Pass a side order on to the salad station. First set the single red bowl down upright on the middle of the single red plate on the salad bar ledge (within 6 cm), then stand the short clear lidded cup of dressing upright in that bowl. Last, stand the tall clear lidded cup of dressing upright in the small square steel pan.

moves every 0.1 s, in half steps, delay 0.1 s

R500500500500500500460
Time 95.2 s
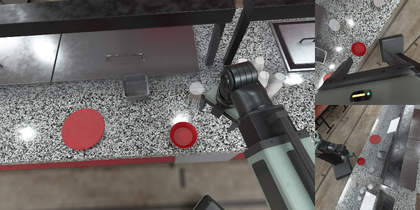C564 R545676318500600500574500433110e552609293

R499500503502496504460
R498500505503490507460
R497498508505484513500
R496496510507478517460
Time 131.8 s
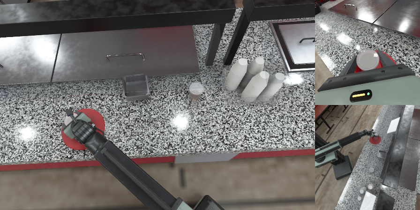C564 R386730341441565549563500577072e445686293

R500548500e499544503
R500542500e502544499
R500528500e502530499
Re502512499
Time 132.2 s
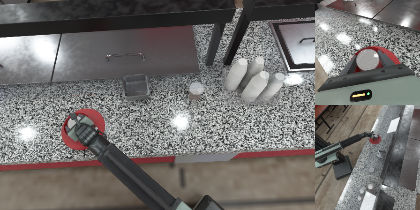C564 R386740341441564549563500577072e445696293

R502504499
hold
hold
R500504500497500499518
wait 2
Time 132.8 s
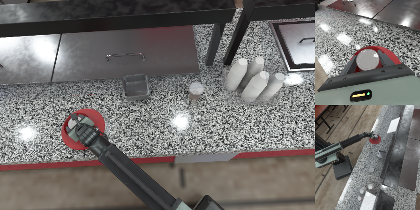C564 R386740341441564549563500577072e446697293

R498502501500500500500
hold
hold
R507486495505500507500
R515470489512500512500
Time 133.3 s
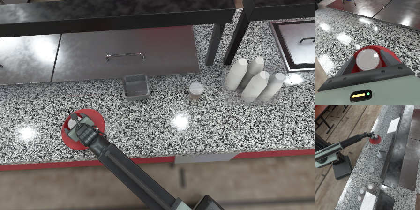C564 R386741341441565548563500577090e445697293

R534456477516500517500
R552450465517500519503
R575458457513502516500
R590472455507504512510
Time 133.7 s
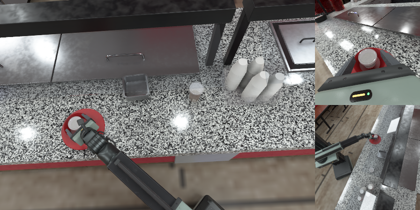C564 R393732336434552554563500577090e457697284

R598480465506504508500
R603484476504504505500
R605488490504506505500
R606488505503508503500
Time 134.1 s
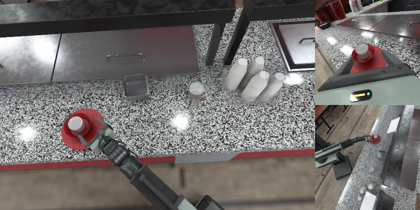C564 R414727329432545559566500575100e479697273

R607490516503508503500
R605492527503508503500
R604492534503510503500
R601492540503510503500
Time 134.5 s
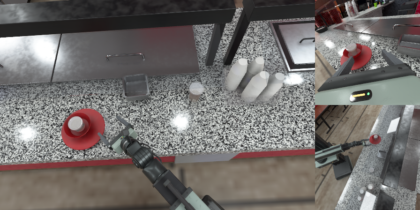C564 R438725331435541564570500572100e499697270

R599492545503510501500
R598494547503512501500
R599494549503512501500
R598492547503510503500
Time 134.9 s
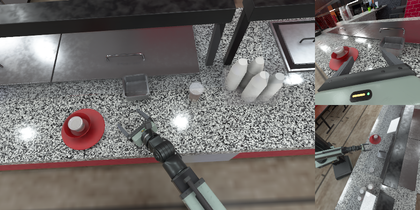C564 R463723342440538570576500565100e520697275

R598492547503510503500
R600492547503512501500
R599494545503512501500
R600492542503512501500
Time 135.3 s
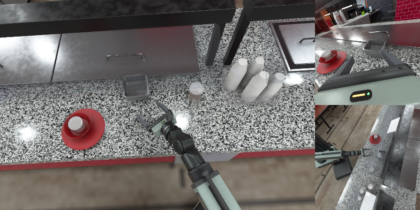C564 R485721353444536575580500560100e536697280

R602492541503512503500
R601490540505512502500
R603490539505512502500
R602492535503512503500
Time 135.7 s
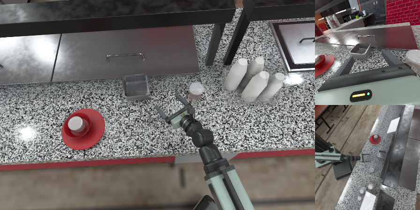C564 R505720361449533580584500554100e547697283

R605492534504514500500
R604490530504514500500
R596490527505512502500
R584492523503510503500
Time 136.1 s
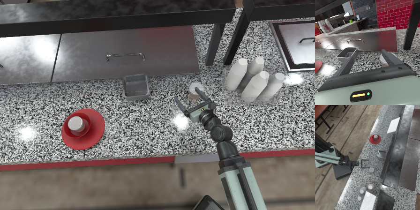C564 R528718368456530585589500546100e562697286

R565494516503508501500
R546496511503506501500
R525496507502504499500
R512498502
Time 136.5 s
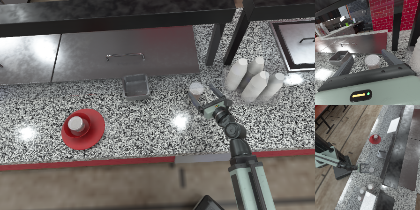C564 R543716372461528587591500541100e572697288

R504500500500502500500
R500500500
hold
hold
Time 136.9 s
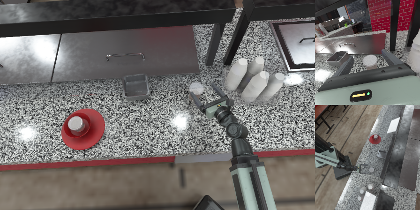C564 R545716372462528588592500540100e573697288

hold
R500508500e500510500
R500524500e500526500
R500540500e500538500
R500552500e499544503
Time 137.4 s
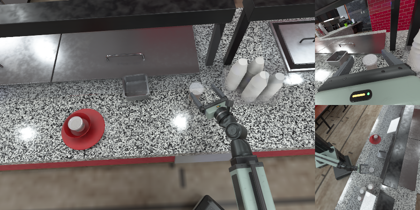C564 R545718372462528588592500540100e573700288

R500554500e499544503
R500552500e499542503
R500548500e501542502
R500546500e500542500
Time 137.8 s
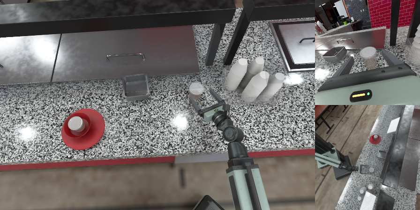C564 R545731372462529588592500540100e572712288

R500540500e500542500
R500528500e501536497
Re502516499
hold
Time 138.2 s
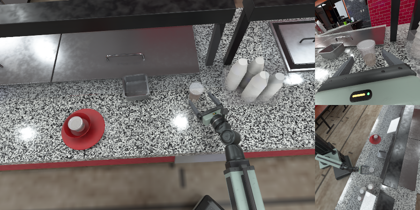C564 R545738372462528588592500540100e573719288

hold
hold
R493500518
R486500539
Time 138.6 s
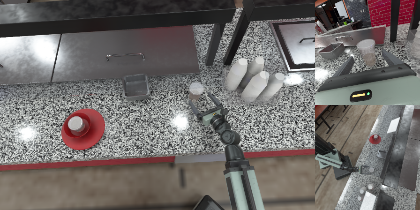C564 R545738372462528588592500540100e572719289

R481502547
R482500545
R485498537
R488498529
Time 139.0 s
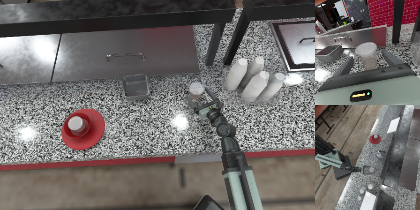C564 R541738382462528588592500540100e569719299

R493500518
R496500510
R498498505
hold
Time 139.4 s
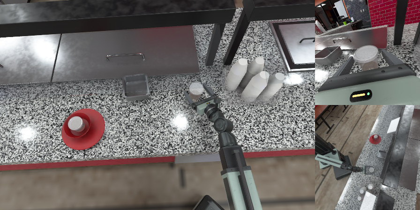C564 R539738386462528588592500540100e568719302

R500500500
R500500500500500500460
R500500500500500500460
R500500500500500500460
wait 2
R500500500500500500460
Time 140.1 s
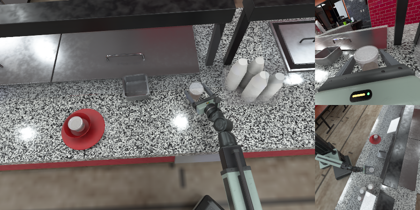C564 R539738386462528588592500540074e568719302

R500500500500500500490
R500500500500500500490
R500500500500500500490
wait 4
R500494500
R500482500e500484500
R500466500e500468500
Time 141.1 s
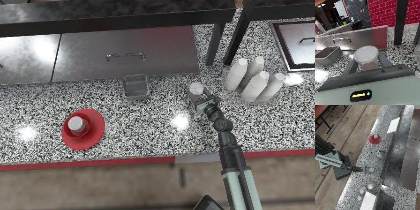C564 R539737386462528588592500540064e568717302

R500452500e501458497
R499444498e501456497
R499442498500500500500e501456497
R500448500e502458499
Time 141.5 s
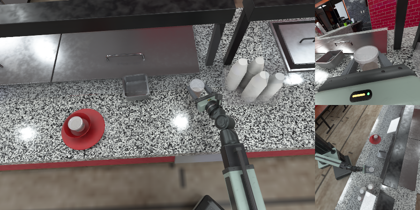C564 R539727386462527588592500540064e568708302

R500456500e501458502
R500470500e501464502
hold
hold
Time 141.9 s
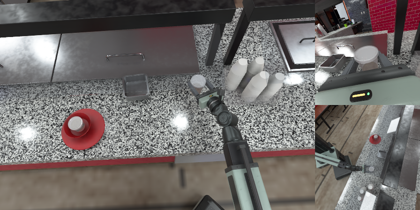C564 R539719386462528588592500540064e568701302

hold
hold
R480500504
R456500510500502500500
